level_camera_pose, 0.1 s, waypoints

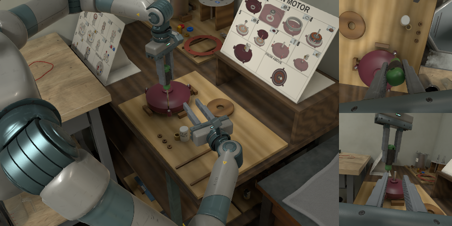R 10 854 1007, -39 0 92, 92 1 39, 34. L -77 835 1141, 0 100 -1, -64 -1 -77, 33. Base. Camera 1055, -5 66 75, 100 8 0
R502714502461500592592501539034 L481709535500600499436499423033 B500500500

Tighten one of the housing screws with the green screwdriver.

R502713502460500592592500540034 L482709536500600499478499402000
